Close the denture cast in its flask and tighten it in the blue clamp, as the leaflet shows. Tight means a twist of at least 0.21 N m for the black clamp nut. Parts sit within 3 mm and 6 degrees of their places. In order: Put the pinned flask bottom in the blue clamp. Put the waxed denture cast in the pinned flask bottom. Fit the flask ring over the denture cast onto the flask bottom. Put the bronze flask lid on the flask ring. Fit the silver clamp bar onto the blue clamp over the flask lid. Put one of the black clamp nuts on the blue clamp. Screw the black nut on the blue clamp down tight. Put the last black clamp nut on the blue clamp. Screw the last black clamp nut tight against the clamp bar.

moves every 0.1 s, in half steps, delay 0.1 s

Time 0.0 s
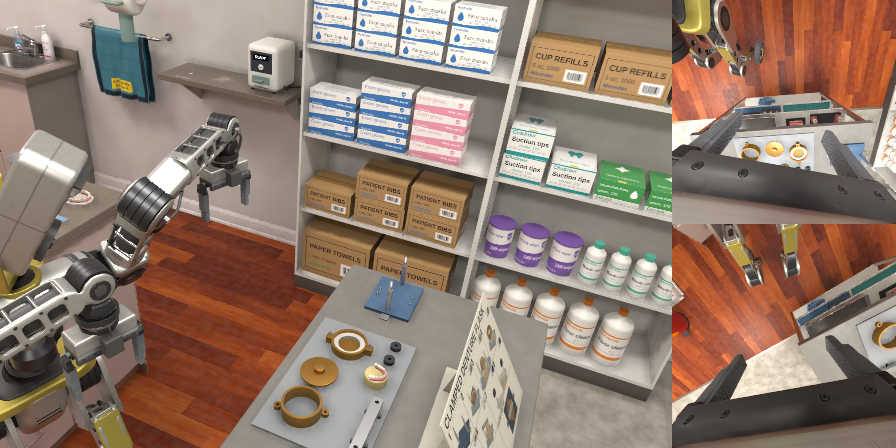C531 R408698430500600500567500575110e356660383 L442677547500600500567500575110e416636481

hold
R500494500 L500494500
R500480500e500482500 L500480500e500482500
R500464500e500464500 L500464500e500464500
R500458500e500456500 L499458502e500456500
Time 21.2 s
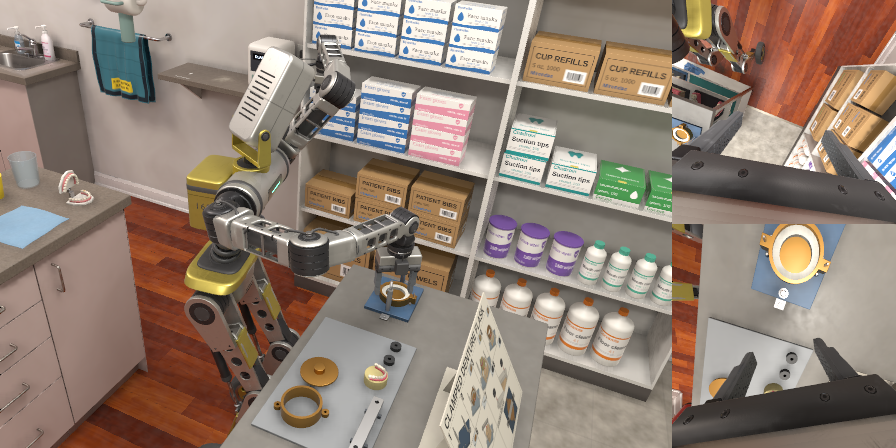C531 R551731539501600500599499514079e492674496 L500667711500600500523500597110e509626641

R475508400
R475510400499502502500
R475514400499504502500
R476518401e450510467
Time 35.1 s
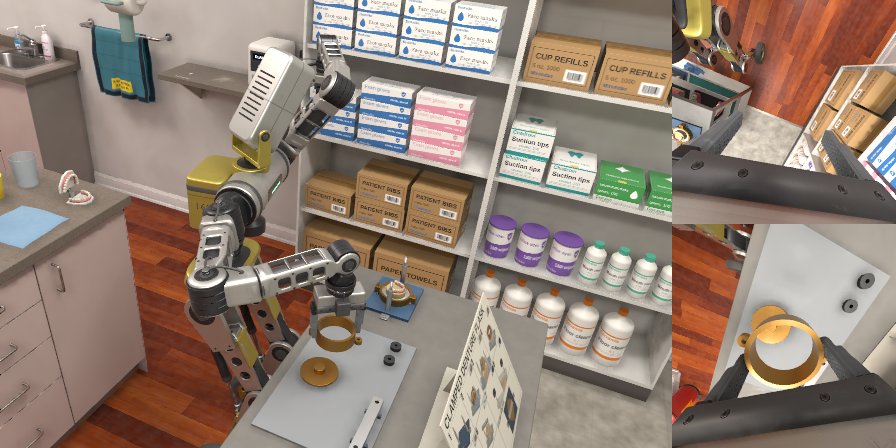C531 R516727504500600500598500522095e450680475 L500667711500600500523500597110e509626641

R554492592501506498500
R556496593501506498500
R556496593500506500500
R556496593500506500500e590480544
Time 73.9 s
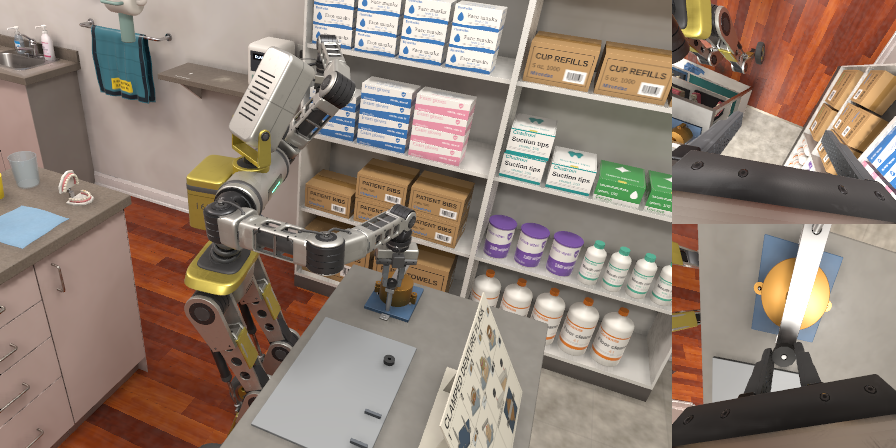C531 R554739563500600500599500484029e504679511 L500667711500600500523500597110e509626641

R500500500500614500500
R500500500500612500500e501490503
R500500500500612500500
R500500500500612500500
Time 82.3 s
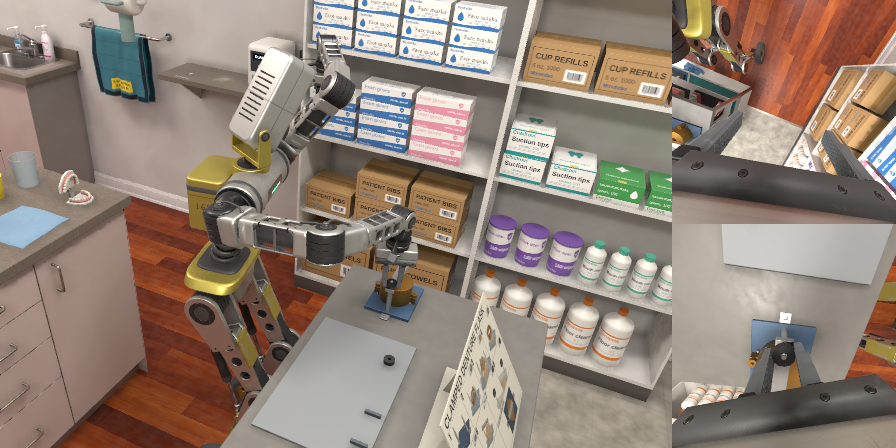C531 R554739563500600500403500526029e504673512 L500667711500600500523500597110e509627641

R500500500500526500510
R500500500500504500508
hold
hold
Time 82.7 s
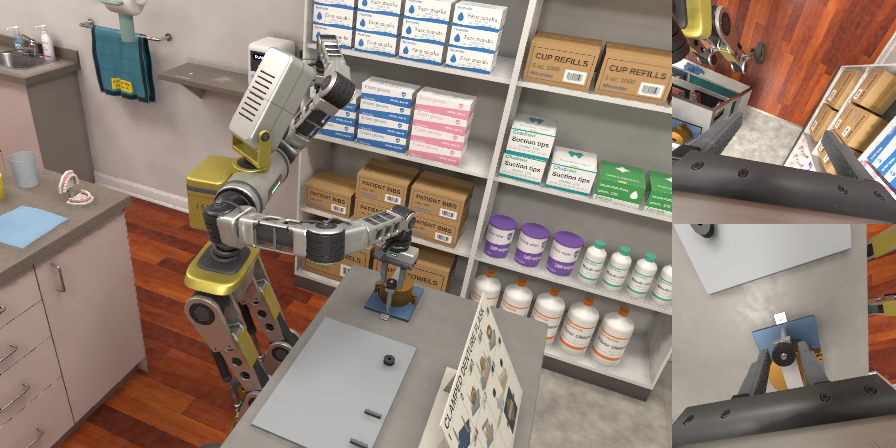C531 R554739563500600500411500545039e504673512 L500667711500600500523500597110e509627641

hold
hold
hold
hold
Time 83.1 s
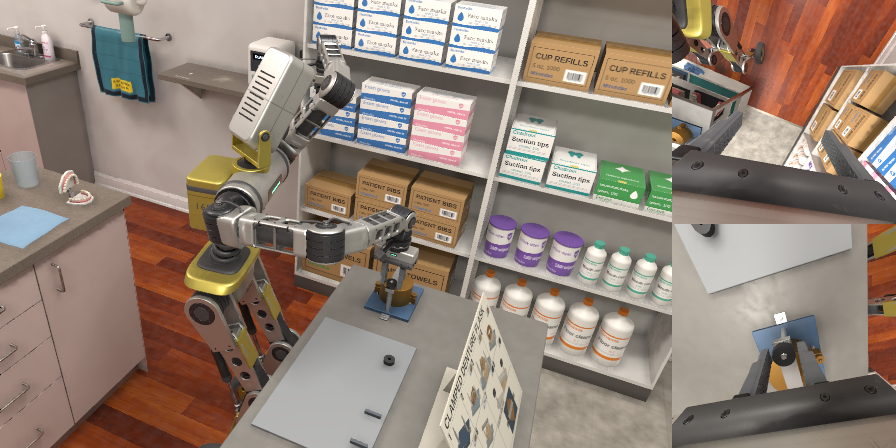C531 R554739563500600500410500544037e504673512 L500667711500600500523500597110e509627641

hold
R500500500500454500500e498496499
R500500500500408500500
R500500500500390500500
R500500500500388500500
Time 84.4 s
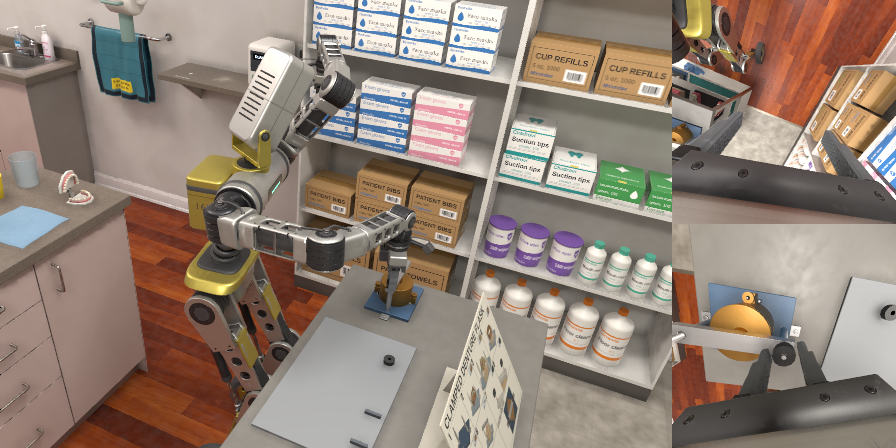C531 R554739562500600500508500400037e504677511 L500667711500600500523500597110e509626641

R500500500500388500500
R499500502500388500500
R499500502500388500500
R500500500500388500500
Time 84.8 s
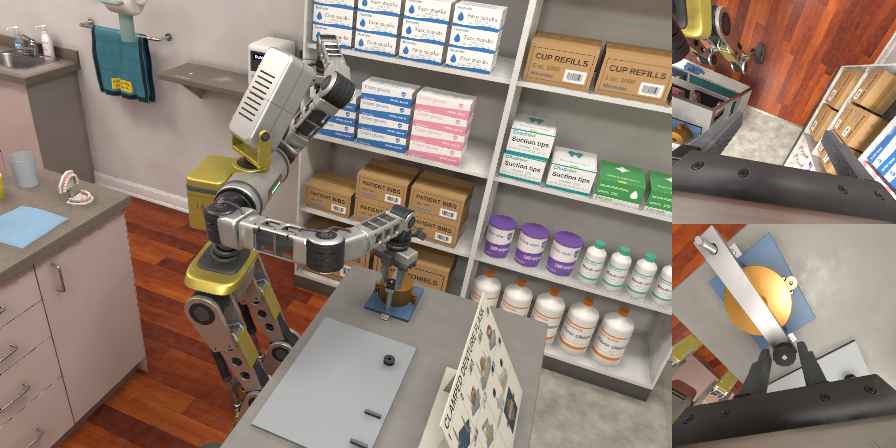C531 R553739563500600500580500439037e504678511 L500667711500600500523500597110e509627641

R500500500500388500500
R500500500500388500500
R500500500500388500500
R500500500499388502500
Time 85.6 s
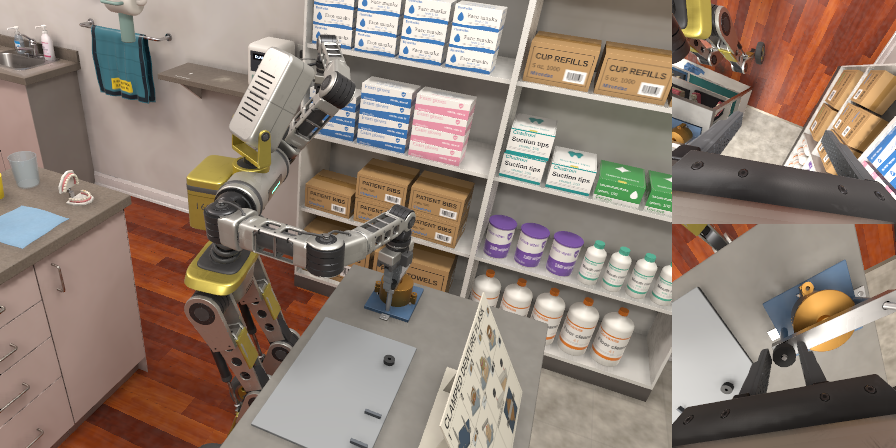C531 R553739563500600500552500585037e504681510 L500667711500600500523500597110e509626641

R500500500500388500500
R500500500500394500500
R500500500500434500500
R500500500500476500500
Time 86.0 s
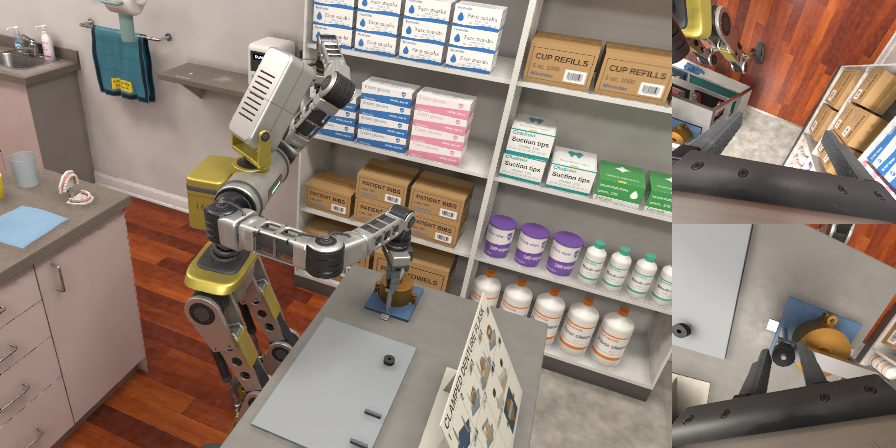C531 R554739563500600500475500597037e504681510 L500667711500600500523500597110e509626641

hold
R500502500500500500481
hold
R500500500
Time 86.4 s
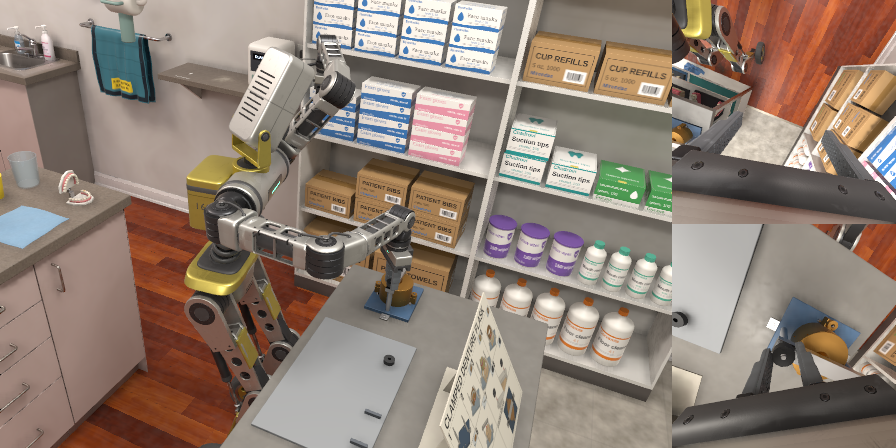C531 R554739563501600500473500596029e504682510 L500667711500600500523500597110e509626641

hold
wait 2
R500500500500548500500
R500500500502594501500
R500500500502610501500
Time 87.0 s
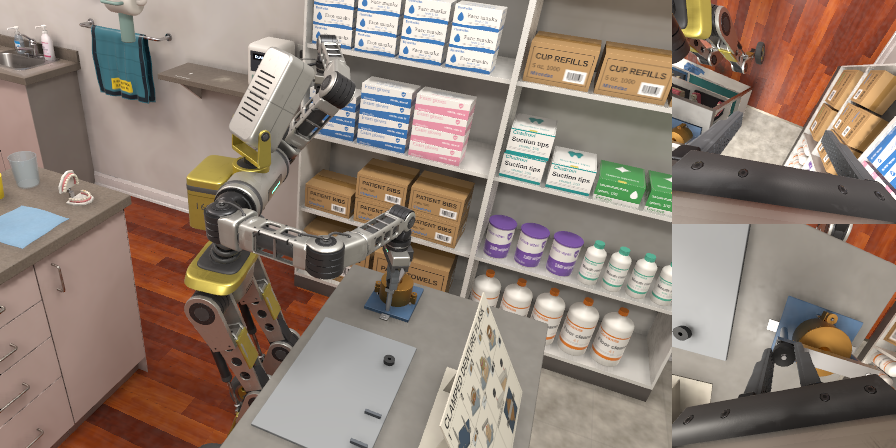C531 R554739563500600500507500600028e504681510 L500667711500600500523500597110e509626641

R500500500502612501500e502490504
R500500500502612501500
R500500500500612500500
R500500500500612500500
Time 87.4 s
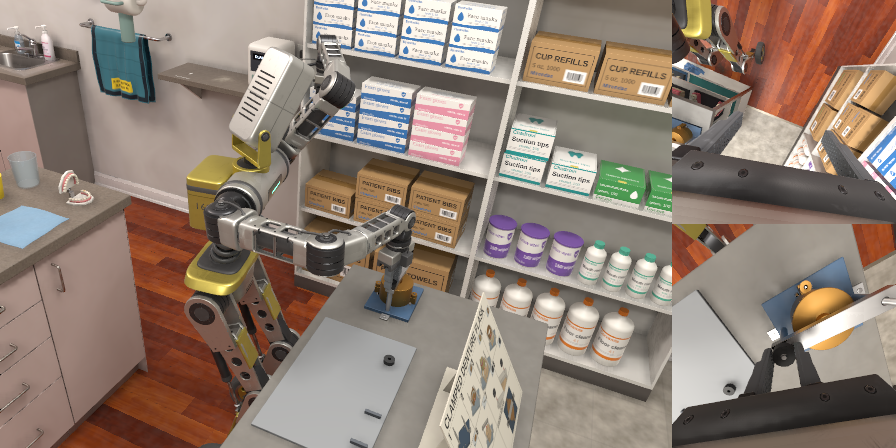C531 R554739563500600500578500562028e504680510 L500667711500600500523500597110e509627641

R500500500500612500500
R500500500500614500500
R500500500500614500500
R500500500500612500500
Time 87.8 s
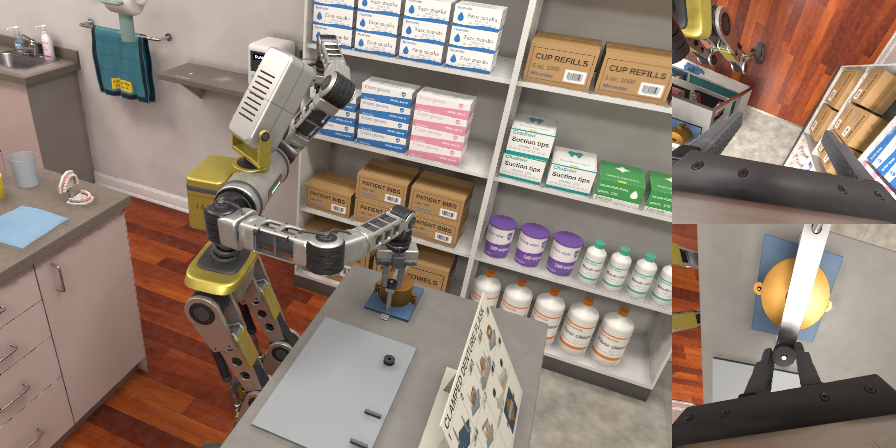C531 R554739563500600500599500483028e504680511 L500667711500600500523500597110e509627641

R500500500500612500500
R500500500500612500500e501488503
R500500500500612500500
R500500500500612500500
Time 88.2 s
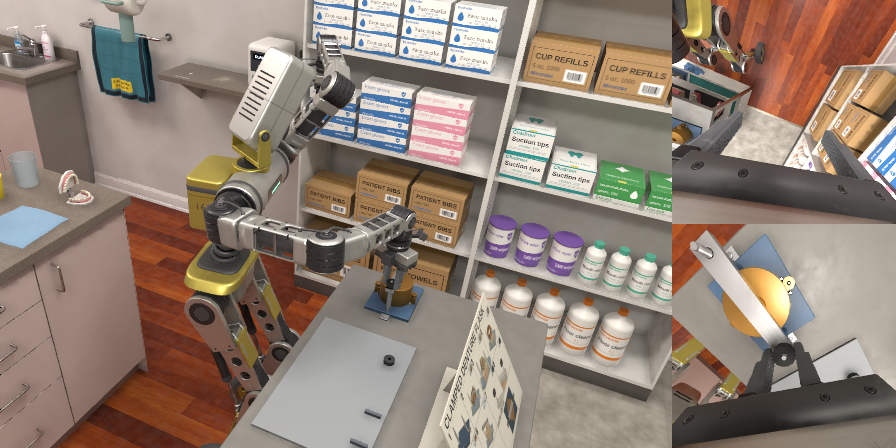C531 R554739563500600500554500416028e504678511 L500667711500600500523500597110e509626641

R500500500500612500500
R500500500500612500500
R500500500500614500500
R499500502500614500500
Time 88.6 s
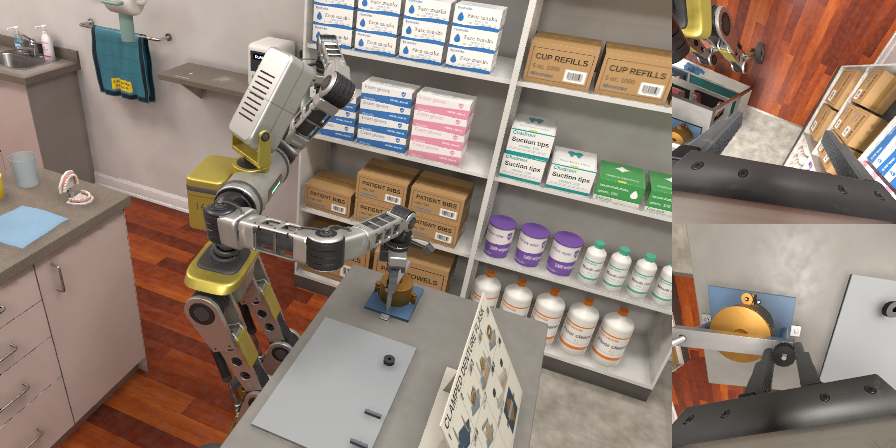C531 R554739563500600500473500404028e504677511 L500667711500600500523500597110e509627641

R499500502500612500500
R499500502500612500500
R499500502500612500500e501484506
R499500502500612500500
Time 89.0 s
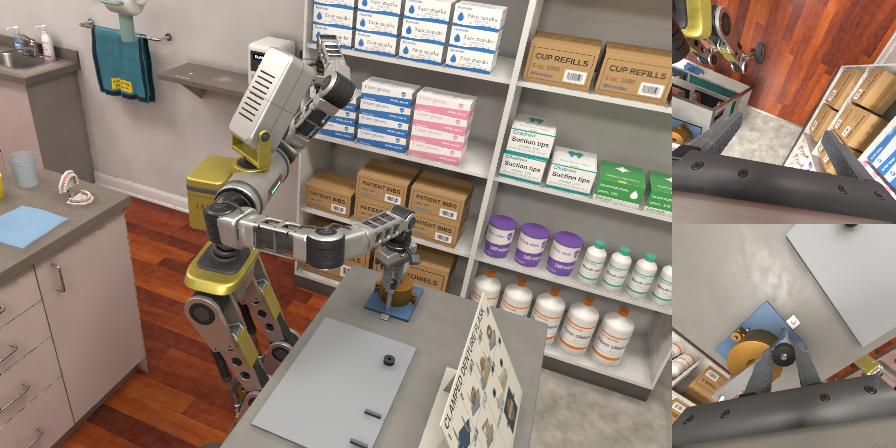C531 R554739562500600500410500456028e504675511 L500667711500600500523500597110e509626641

R499500502500612500500
R499500502500612500500
R499500502500604500500
R499500502500566500500
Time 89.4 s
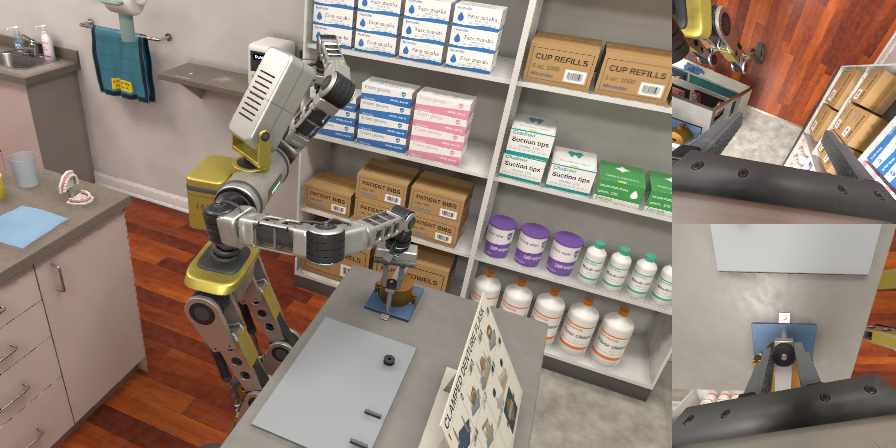C531 R554739562500600500403500526028e504673511 L500667711500600500523500597110e509626641

R499500502500524500510
R499500502500504500508
R500500500
hold
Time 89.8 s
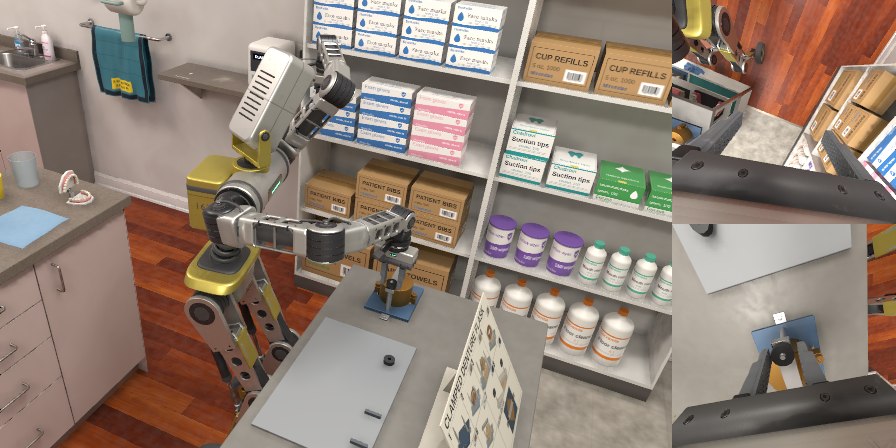C531 R553739563500600500411500545036e504673512 L500667712500600500523500597110e509626641

hold
hold
R501500498500456500500
R500500500500410500500
R500500500500392500500
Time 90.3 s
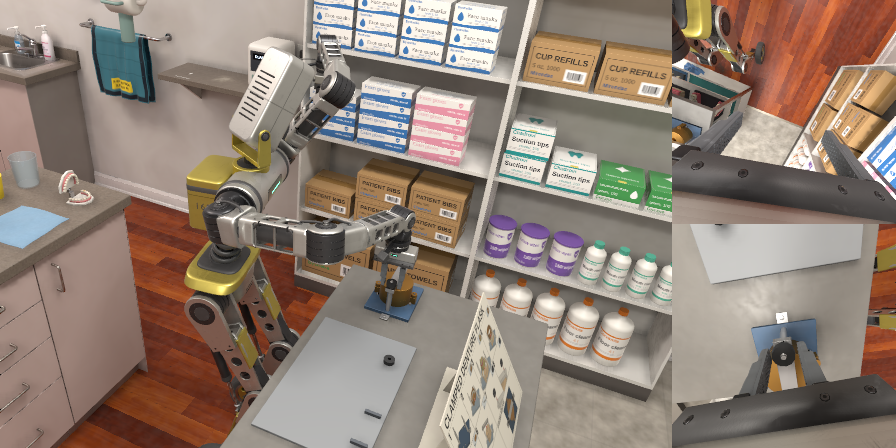C531 R554739563500600500403500524036e504673511 L500667711500600500523500597110e509626641

R500500500500392500500
R500500500500392500500
R500500500500392500500
R500500500500392500500
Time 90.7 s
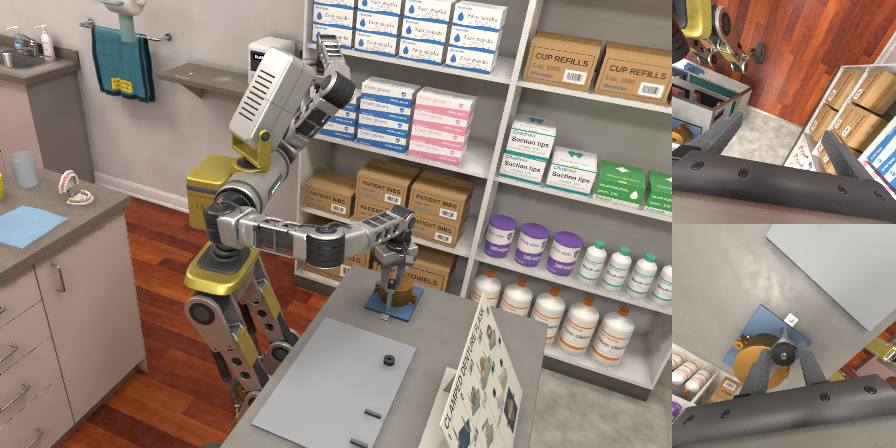C531 R554739563500600500422500438036e504676511 L500667711500600500523500597110e509626641

R500500500500390500500
R500500500500390500500
R500500500500392500500e500500500
R500502500500392500500
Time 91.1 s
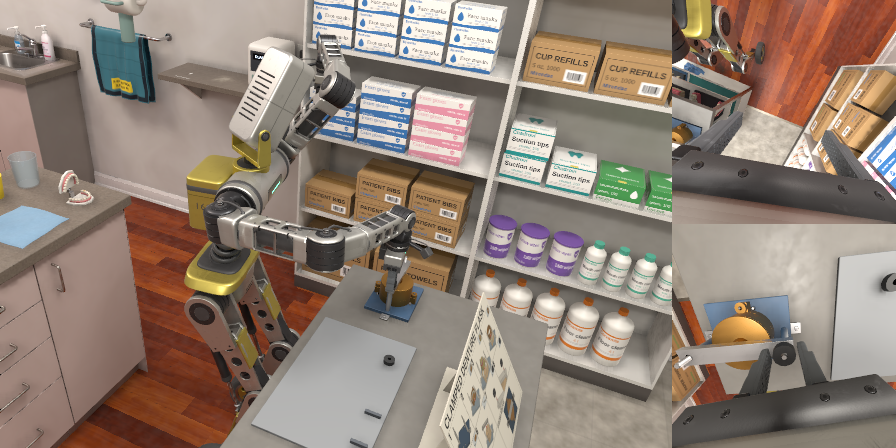C531 R554739563500600500481500402036e504677511 L500667711500600500523500597110e509626641

R500500500500392500500
R500500500500392500500
R500500500500392500500
R500500500500390500500
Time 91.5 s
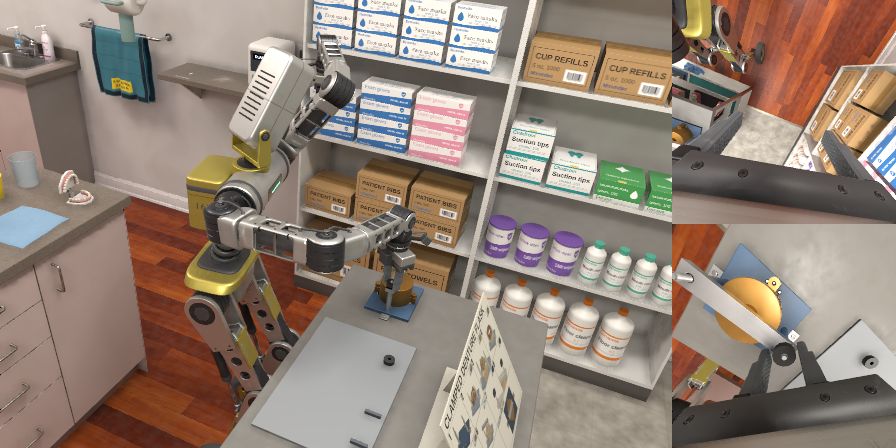C531 R554739563500600500566500425036e504679511 L500667711500600500523500597110e509626641

R500500500500390500500
R500500500500392500500
R500500500500392500500
R500500500500392500500
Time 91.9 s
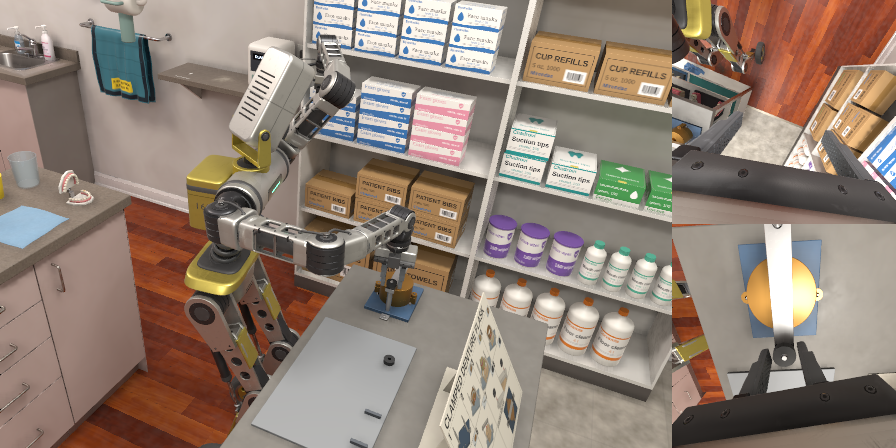C531 R554739563500600500599500486036e504680511 L500667711500600500523500597110e509626641

R500500500500392500500e500500500
R500500500500392500500
R500500500500390500500
R500500500500390500500
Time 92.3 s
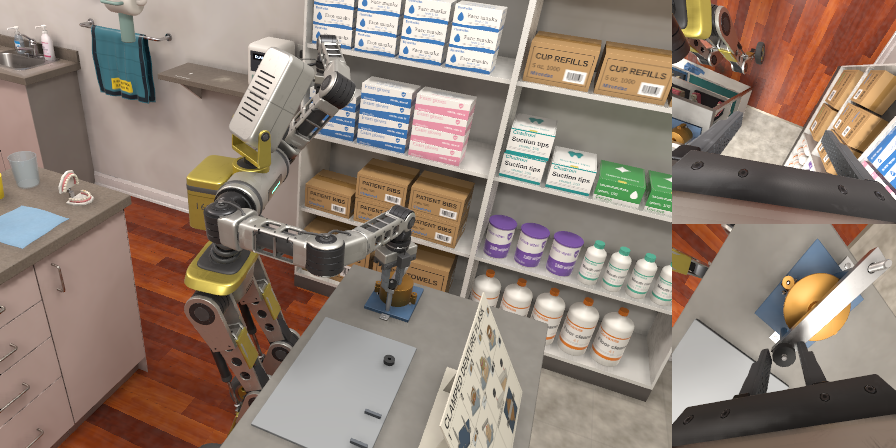C531 R554739563500600500578500562036e504680510 L500667711500600500523500597110e509627641

R500500500500392500500
R500500500500392500500
R500500500499398502500
R500500500499436502500
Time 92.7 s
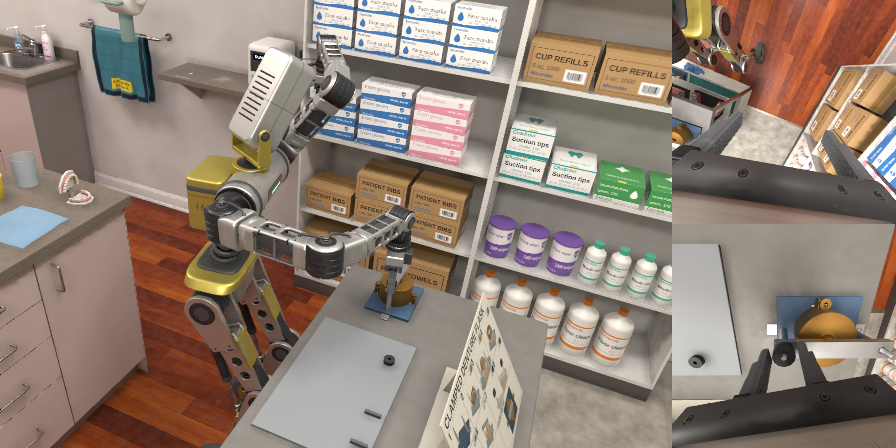C531 R554739563500600500509500600036e504681510 L500667711500600500523500597110e509626641

hold
hold
R500500500500500500481
hold
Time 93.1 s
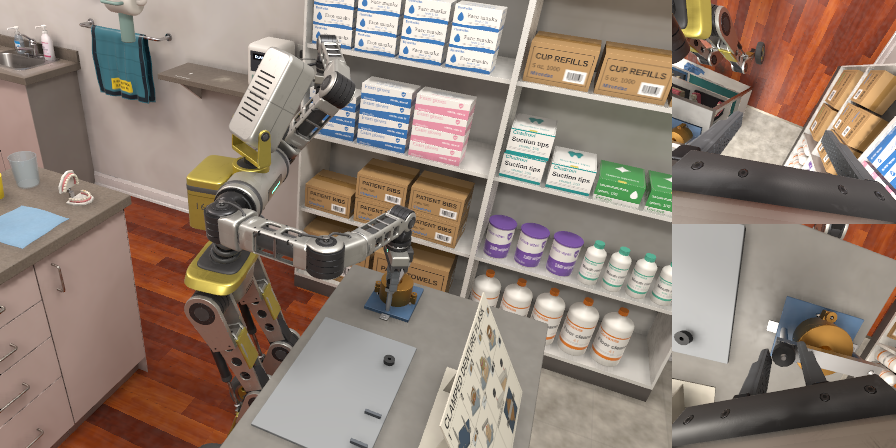C531 R554739563500600500491500600036e504682510 L500667711500600500523500597110e509626641

hold
hold
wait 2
R500500500500544500500
R500500500500588500500e498492499
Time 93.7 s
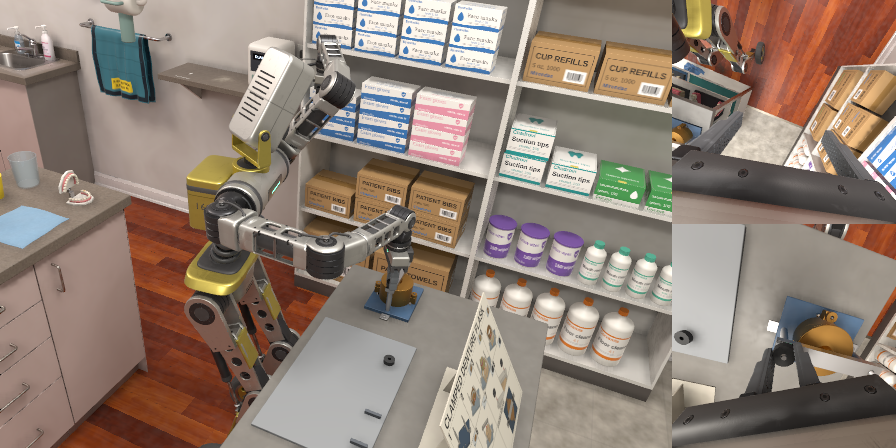C531 R554739563500600500494500600027e504682510 L500667711500600500523500597110e509627641

R500500500500606500500
R500500500500608500500
R500500500500608500500
R500500500500606500500
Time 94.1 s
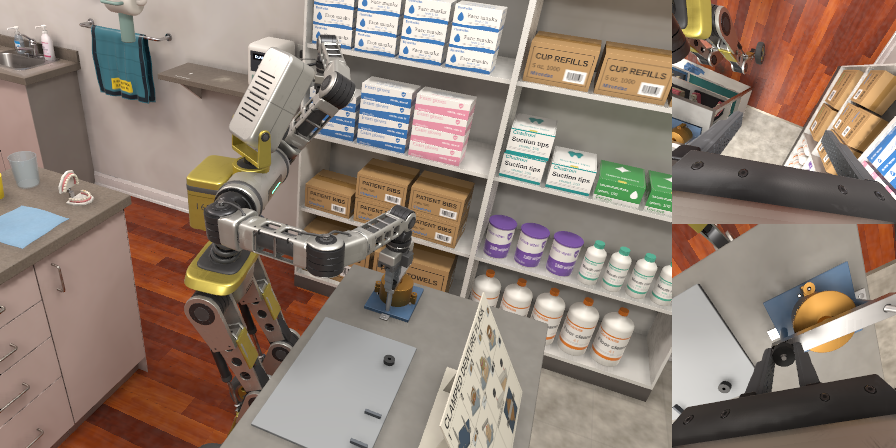C531 R554739563500600500573500568027e504681510 L500667711500600500523500597110e509627641

R500500500500606500500
R500500500500606500500
R500500500500608500500e498492499
R500500500500608500500
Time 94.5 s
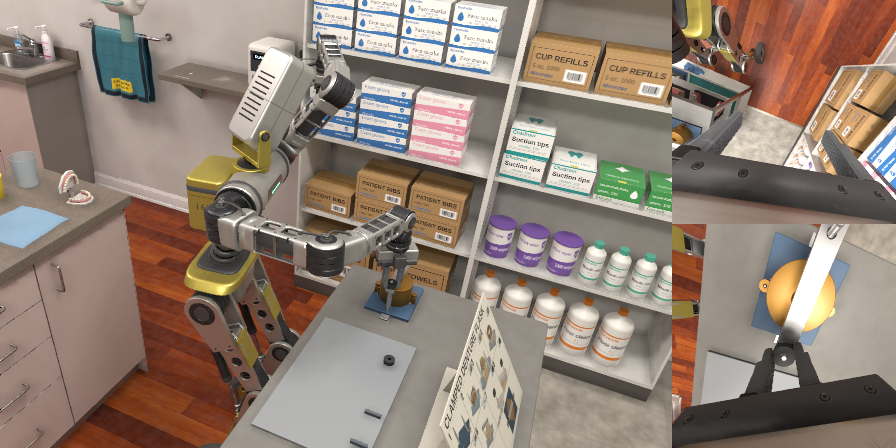C531 R554739563500600500600500495027e504680510 L500667711500600500523500597110e509627641

R500500500500606500500
R500500500500606500500
R500500500500608500500
R500502500500608500500
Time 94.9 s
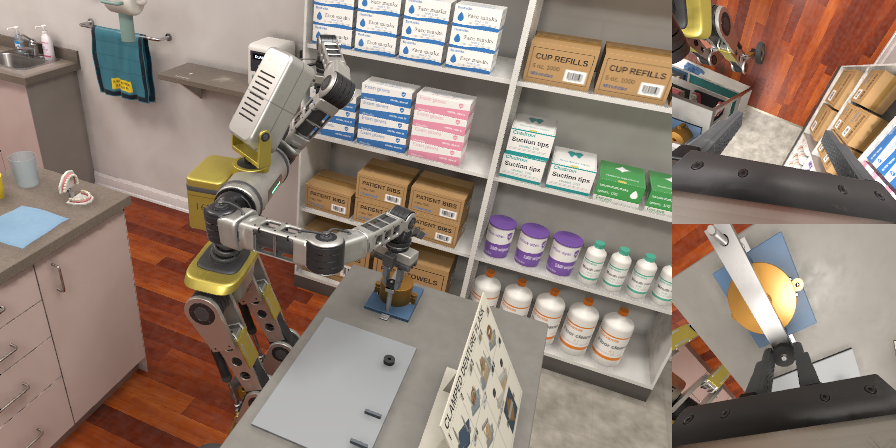C531 R554739563500600500566500425027e504679510 L500667711500600500523500597110e509627641

R500502500500606500500e501488503
R500502500500606500500
R500502500500606500500
R500502500500608500500
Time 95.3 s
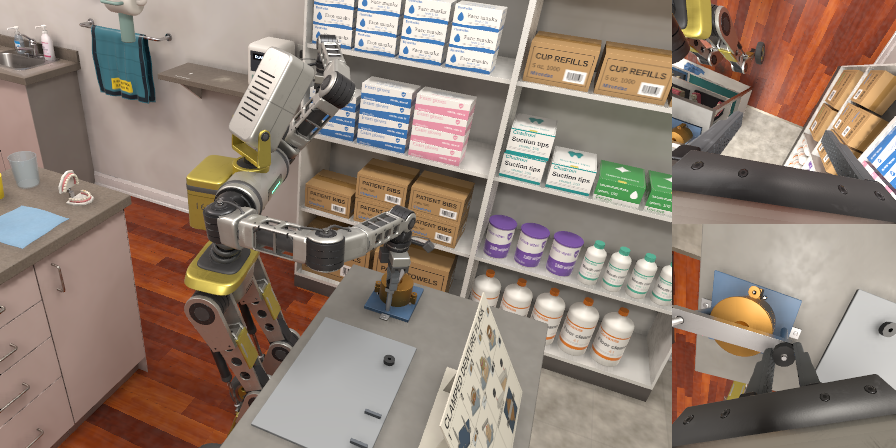C531 R554739563500600500493500400027e504677511 L500667711500600500523500597110e509626641

R499502502500608500500
R499502502500606500500
R499502502500606500500
R499502502500604500500
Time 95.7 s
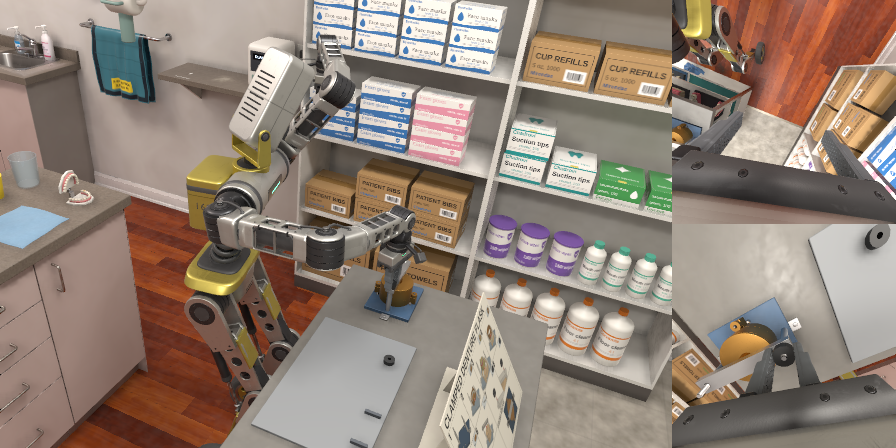C531 R554740562500600500431500428027e504676511 L500667711500600500523500597110e509626641

R499502502500586500500
R500502500500564500500
R500502500500538500500
hold
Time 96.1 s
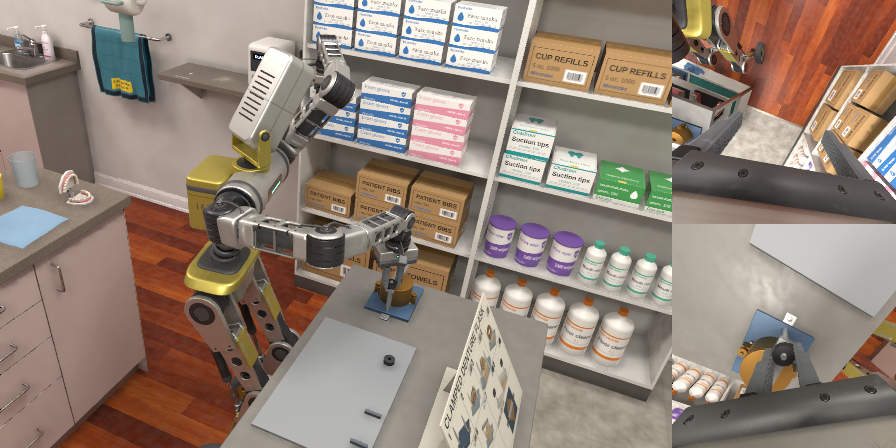C531 R554740563501600500403501474027e504676511 L500667711500600500523500597110e509626641

hold
R500502500502506501513
hold
hold
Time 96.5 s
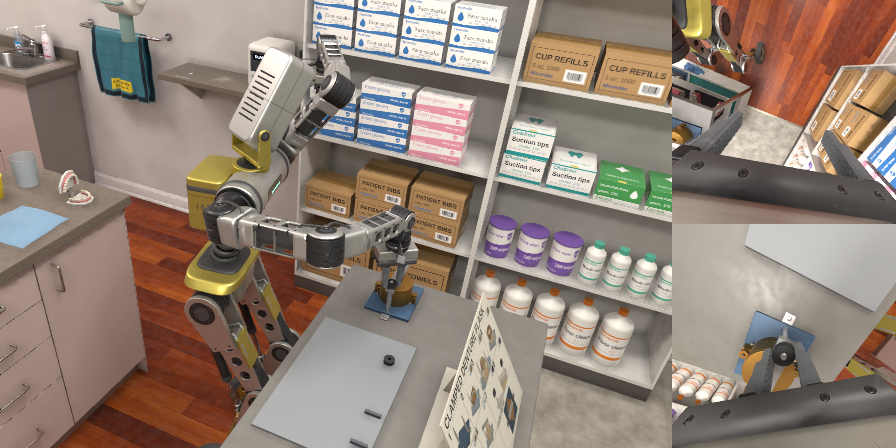C531 R554740563500600500402500478040e504676511 L500667711500600500523500597110e509626641

hold
R500498500500500500500
hold
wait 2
R499480497
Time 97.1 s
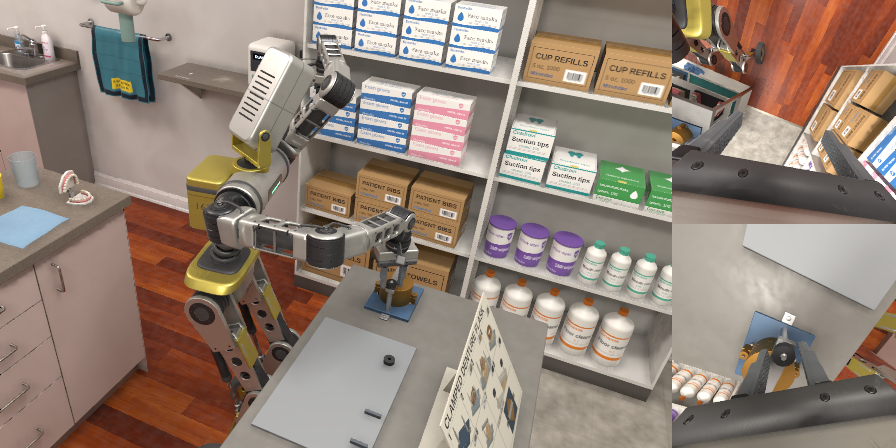C531 R554740563500600500402500479040e504676511 L500667711500600500523500597110e509626641

R499462490500496500500
R499460471500486500500e486476484
R497470451500476500510
R495482436500470500500
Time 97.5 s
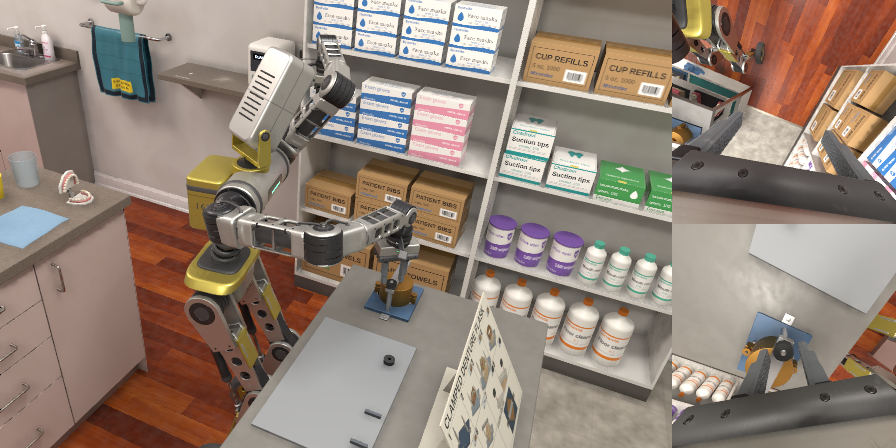C531 R553733558500600500404500472040e501672507 L500667712500600500523500597110e509626641

R493490430500468500500
R495496439500472500500
R496500449497478501500
R496502446497476501500
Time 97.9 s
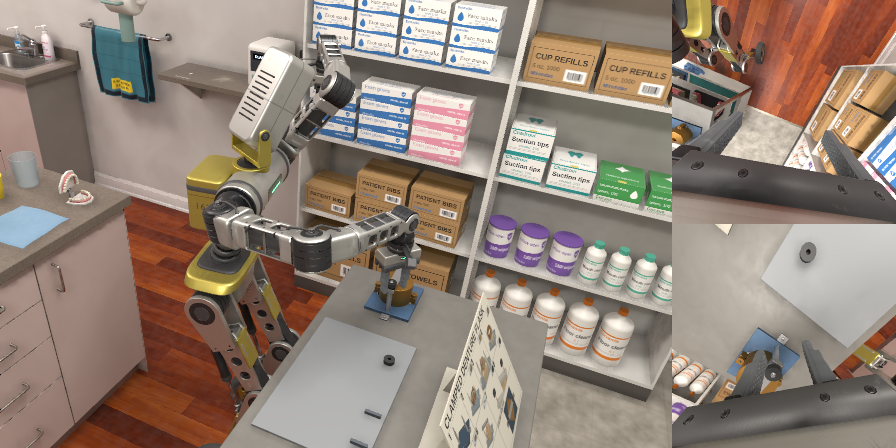C531 R552731545500600500412500452050e495672500 L500667711500600500523500597110e509626641

R496504434500470500500
R494508426500466500500
R494510421500464500500
R494516421500464500500
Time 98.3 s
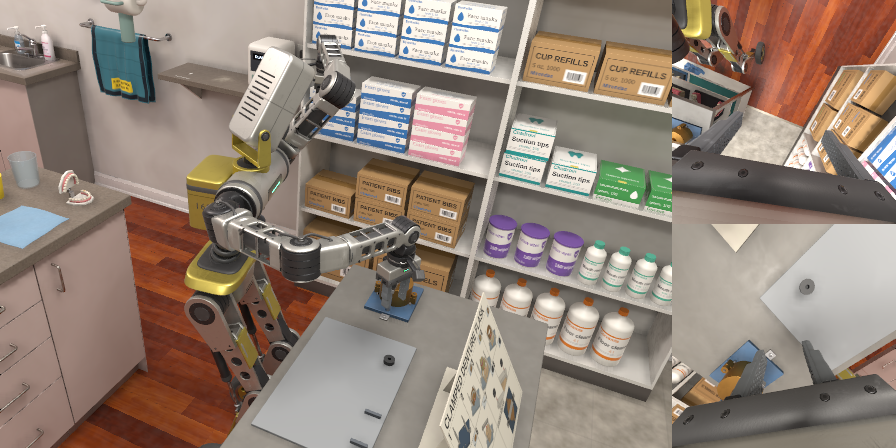C531 R551732530500600500426500433050e488675493 L500667711500600500523500597110e509626641

R495524424500464500500
R496540430500466500500
R495554439500472500500
R496558460500482500500
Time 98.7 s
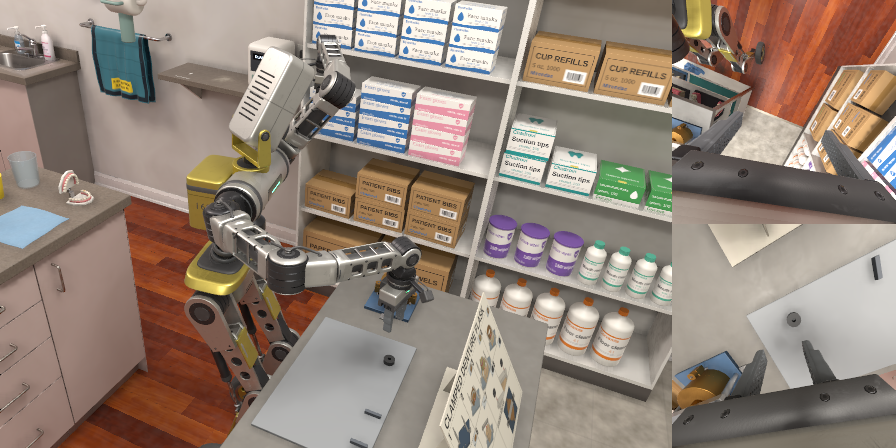C531 R550739514500600500445500417050e482679488 L500667711500600500523500597110e509626641

R499552483498492499500
R500530496
R498510499
R500500500500500500500
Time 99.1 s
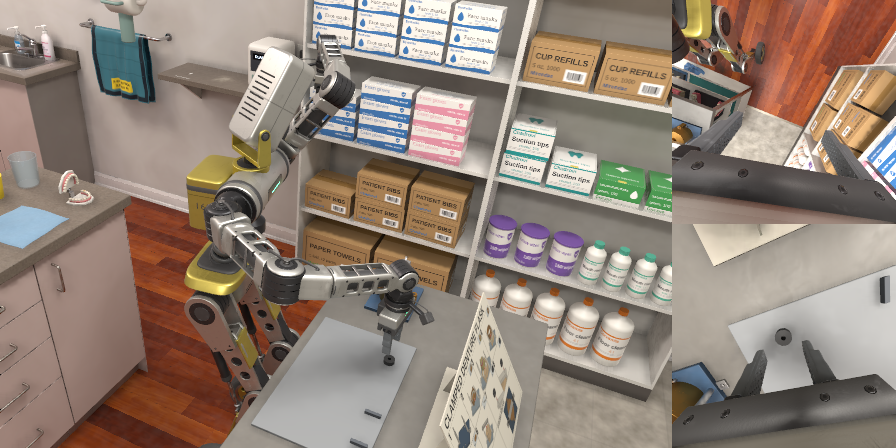C531 R549748510500600500450500413050e482682487 L500667711500600500523500597110e509626641

hold
hold
R502502501500488500500
R502504501500478500500
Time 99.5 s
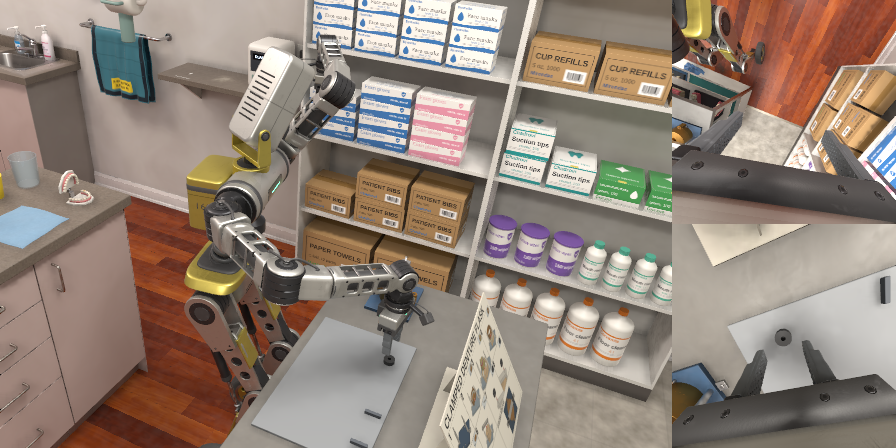C531 R549748510500600500451500413050e482682487 L500667711500600500523500597110e509626641

R502512501500474500500
R502522501500474500500e505504503
R502540501500482500500e507510504
R500554500500492500500e507518504
